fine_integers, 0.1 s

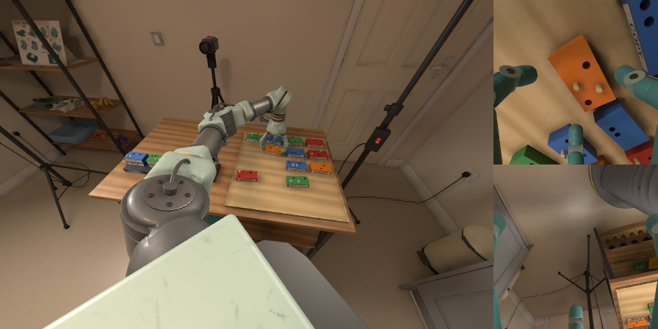R 312 -248 295, 0 0 -100, 0 100 0, 142, tips 0 -82 147, 71 41 147, -71 41 147. L 548 516 61, 0 0 -100, 76 66 0, 86, tips 0 51 146, 44 -26 147, -44 -25 147. Base. Head 55 45. Camera 72 68 575, 40 58 -71, 82 -57 0
31195,-24751,29500,9,-31400,12,14210,0,-8181,14668,7069,4080,14675,-7070,4080,14674,54846,51562,6132,13036,28579,65,8624,0,5131,14631,4417,-2582,14665,-4418,-2524,14676,0,0,0,9598,7853

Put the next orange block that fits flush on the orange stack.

31231,-24773,29478,5,-31403,-1,14210,0,-8180,14669,7067,4080,14675,-7068,4079,14675,54818,51606,4171,13165,28536,35,7784,0,4731,14631,4017,-2282,14665,-4018,-2324,14676,3,0,3,9593,7853
